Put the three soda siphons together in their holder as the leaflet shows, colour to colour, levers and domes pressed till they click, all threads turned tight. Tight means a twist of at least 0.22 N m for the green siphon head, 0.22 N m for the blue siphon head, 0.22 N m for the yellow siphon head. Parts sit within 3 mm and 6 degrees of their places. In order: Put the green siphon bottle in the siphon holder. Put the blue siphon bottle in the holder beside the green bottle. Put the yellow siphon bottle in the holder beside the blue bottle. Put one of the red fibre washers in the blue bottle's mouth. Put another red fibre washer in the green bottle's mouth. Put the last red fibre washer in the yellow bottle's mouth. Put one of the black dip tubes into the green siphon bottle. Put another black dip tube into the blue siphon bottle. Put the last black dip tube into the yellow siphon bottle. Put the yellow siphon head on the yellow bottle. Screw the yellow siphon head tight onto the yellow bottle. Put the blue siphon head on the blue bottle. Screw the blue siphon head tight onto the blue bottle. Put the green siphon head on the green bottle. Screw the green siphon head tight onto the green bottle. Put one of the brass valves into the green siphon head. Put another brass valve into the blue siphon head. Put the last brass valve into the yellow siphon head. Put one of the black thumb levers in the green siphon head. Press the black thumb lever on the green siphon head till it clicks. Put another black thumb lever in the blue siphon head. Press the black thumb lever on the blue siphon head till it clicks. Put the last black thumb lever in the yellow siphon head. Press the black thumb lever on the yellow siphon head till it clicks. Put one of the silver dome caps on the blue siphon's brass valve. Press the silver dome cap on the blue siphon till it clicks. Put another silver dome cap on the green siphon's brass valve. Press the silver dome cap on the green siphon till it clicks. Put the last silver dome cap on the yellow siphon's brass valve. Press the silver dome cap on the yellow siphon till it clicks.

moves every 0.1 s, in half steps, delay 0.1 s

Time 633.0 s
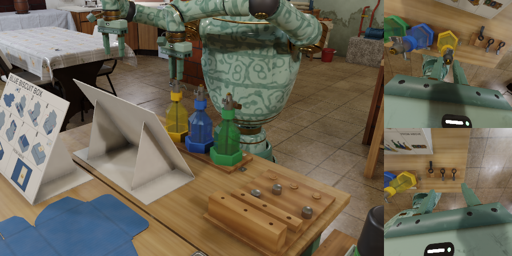C525 R424576579500600500415500552062e427541648 L484588545499600502428498569025e549520512

hold
hold
hold
hold
hold
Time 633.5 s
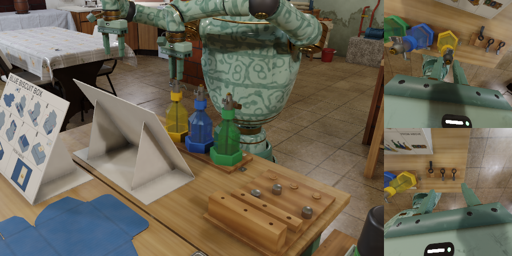C525 R424576579500600500415500552062e427541648 L484588545499600502428498569025e549520512

hold
hold
R500508503500486500482 L507480498498500499500
R499520504500468500500 L515462493
R498534506502450501500 L535462479497498500500
R497542508502436501500 L557472462
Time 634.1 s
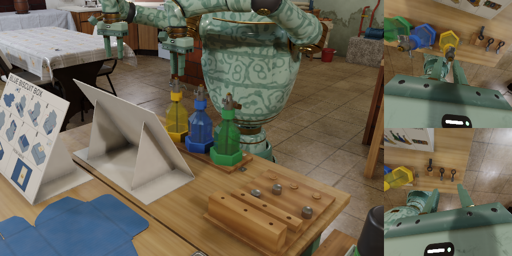C525 R423579580501600500407500538044e427542649 L486583544500600501428499569025e550518512

R499546509500428500500 L578484451498496499500
R499548509499426502500 L588492443498494499500
R497548510499426502500 L594494440
R497548510500426500500 L595494441501496498500
R497546508502426501500 L595496441501494498500
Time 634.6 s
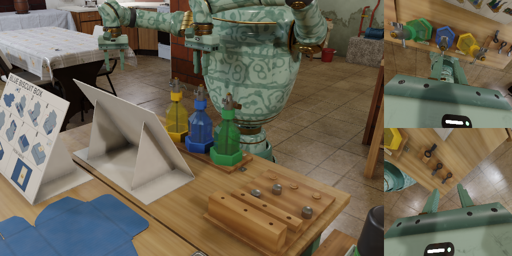C525 R423592582500600500404500472044e428548653 L508580530499600499425499566025e571512500

R497548508502426501500 L594496440500494497500
R496548509500426500500 L594494440500494497500
R497546510499426502500 L594494442
R497548510499424502500 L595494441500496497500
R499548509500426500500 L594496440498494499500
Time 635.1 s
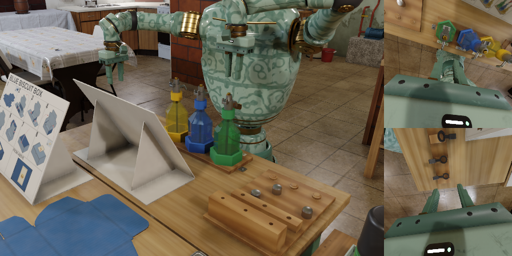C525 R422605585500600500444500417044e429552656 L533578514499600500422500563025e599513491

R496550509502426501500 L594496440500494500500
R496548509500426500500 L595496441501496498500
R497546508500426500500 L595494441500496497500
R496548509499426502500 L594494440500494497500
R497548510499424502500 L594494440
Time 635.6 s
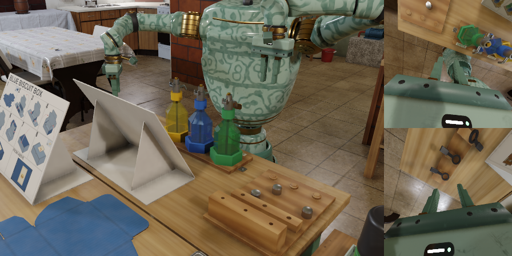C525 R420619587500600501511501401044e430554657 L558577498499600500419499559025e629521492

R497546510499426502500 L594496440500496497500
R497548508500430500500 L595496438498494499500
R497550508500440500500 L594496440498494499500
R498550506500456500500 L592494441500496497500
R499546504499472502500 L587496445500496497500
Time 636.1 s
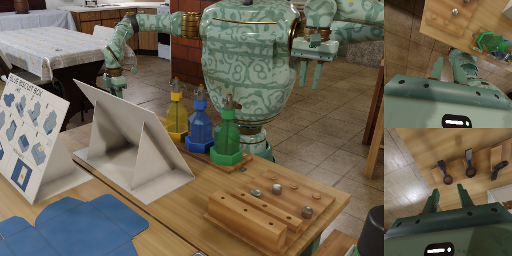C525 R420632589500600500567500425044e430555657 L583576481499600500416499555025e651533500

R500532500499486502500 L570496455498496499500
R500518500 L556498464
L535498476500498497500
R502502501500500500500 L519498487
hold
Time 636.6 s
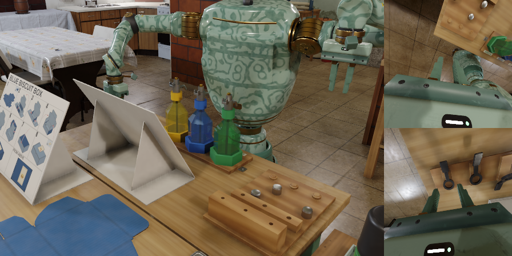C525 R420638590500600500573500432044e429555655 L598575472500600500415500553025e659541506

hold
hold
hold
R502508501500502500500
R504518501500504500500
R504522501500504500500
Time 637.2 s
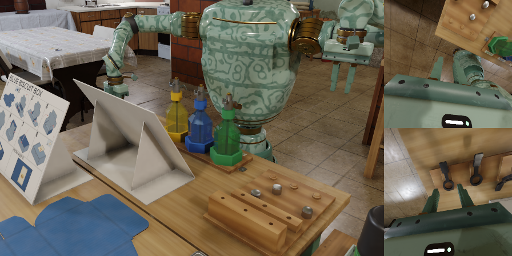C525 R420640590500600500573500431044e429556655 L599575472500600499415501553025e659541506

R503520500
R502516501
R502510501
R500506500
hold
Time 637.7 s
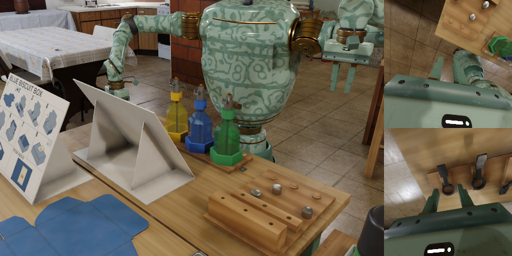C525 R420644590500600500572500430044e428556653 L599575472500600499415501553025e659541506

hold
R502498501500500500460
R502498501500500500460
R500500500500500500470
R500500500
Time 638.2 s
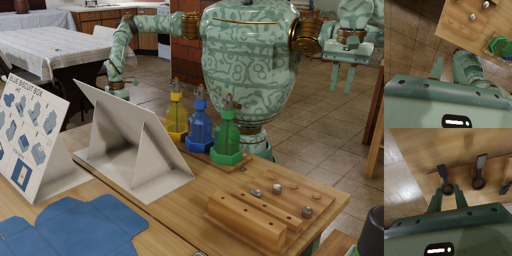C525 R420645590500600500572500430029e428556653 L599575472500600499415501553025e659541506

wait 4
R503476500500502500500
R508452496500506500500
R523432482500520500500
R542422466500534500500
R555420456501546498500
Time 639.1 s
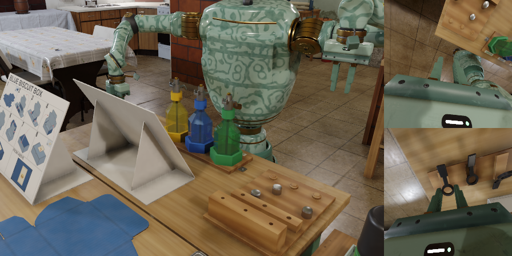C525 R423636588500600500567500425029e429555655 L599575472500600499415501553025e659541506

R564422450500552497500
R565424448500554497500
R565426448501552498500
R566424447501554498500e479462430
R565424448500554500500
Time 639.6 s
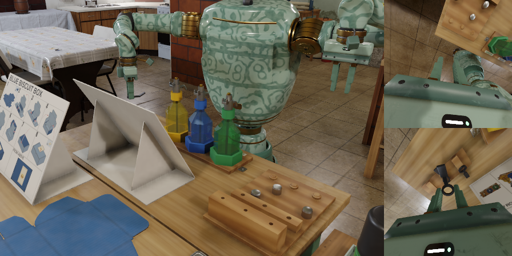C525 R439615575500600500526500403029e425551645 L599575472500600499415501553025e659541506

R564424450500554500500
R567426450500554497500
R568424448500554497500
R565426448500554497500
R570434445500558497500
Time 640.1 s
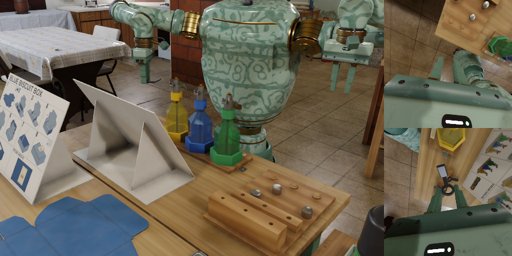C525 R456595560500600500477500403029e423537624 L599575472500600499415501553025e659541506

R576448439498564499500
R580466435500566500500
R585478431500570497500
R585486431500572497500
R586490429498572499500
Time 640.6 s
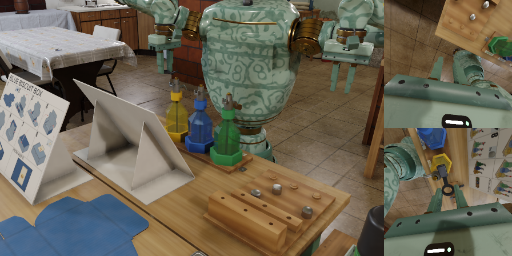C525 R474582545499600501431500428029e433518600 L599575472500600499415501553025e659541506

R588490430498572499500
R588490430497572498500
R586490429497574498500
R585490428498572499500
R585488428498572499500e592488436
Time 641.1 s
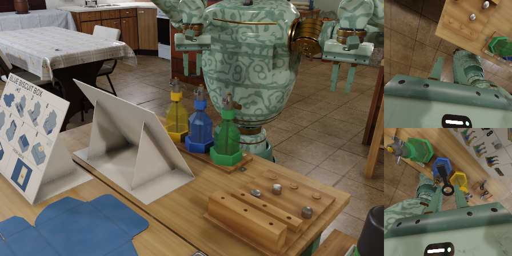C525 R500579525500600501400500494029e456505578 L599575472500600499415501553025e659541506

R585488431498572499500e579512436
R580492435498568499500e564530440
R571498440498560499500e558538444
R550510455497542498500e536538457
R530526472498526499500e516540467
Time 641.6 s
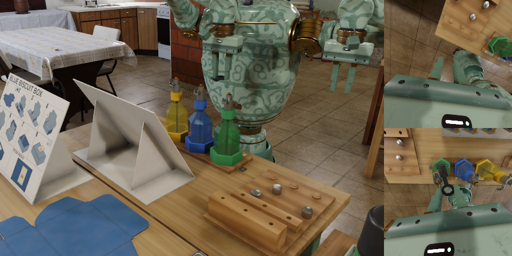C525 R521576507500600501416499554029e477508561 L599575471500600499415501553025e659541506

R512526487498514499500e500532480
R504518495e493522490
R500508500
R499502502
R499500502
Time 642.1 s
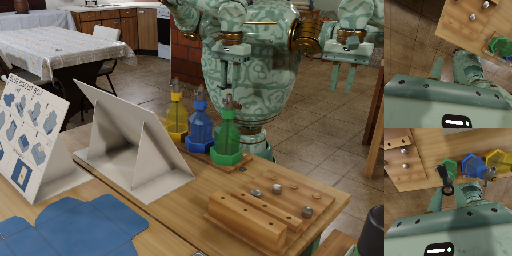C525 R526582503500600500424500564029e479515556 L599575471500600500415501553025e659541506

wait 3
R500502500
R502506501e495510496
R502508501500498500500e492516494
R500508503e492516494
R500510503e495514494
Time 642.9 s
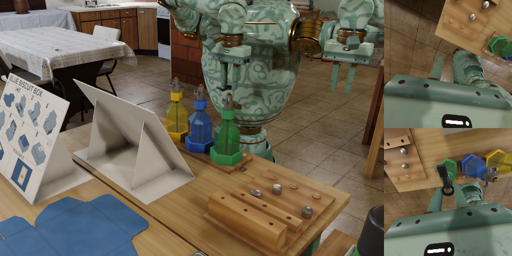C525 R526583503500600500423500564029e478517556 L599575471500600500415501553025e659541506

R500510500
R500508500
R500510500
R500510500
R500510503
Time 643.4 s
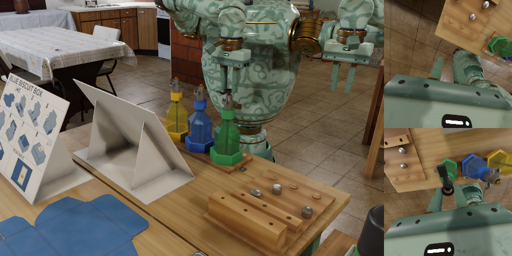C525 R526586503500600500423500564029e477520555 L599575472500600500415501553025e659541506

R500510503
R499508502
R500508500
R500508500
R500500500
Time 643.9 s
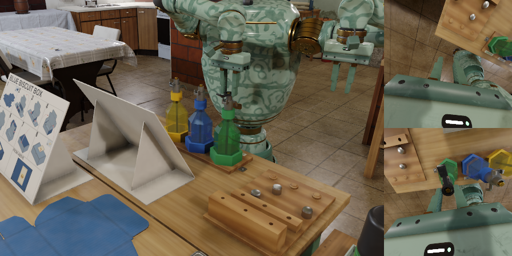C525 R526588503500600500423500564029e477521554 L599575472500600499415501553025e659541506

hold
hold
hold
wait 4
R500500500500498500500
hold
